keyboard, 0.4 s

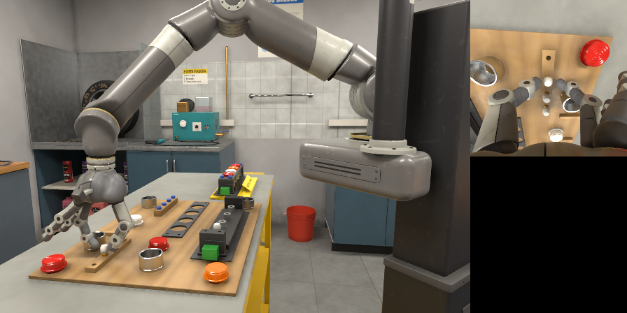R -313 312 727, -4 100 1, -99 -4 16, 27, tips 0 -26 176, 30 125 156, 0 24 178, -30 124 157. Base. Camera 369, 0 15 99, 100 1 0

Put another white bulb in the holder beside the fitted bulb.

> a1 f7 x14 thumb 0 4 -1 index 0 -2 2 middle 0 -7 -2 ring 0 -2 2
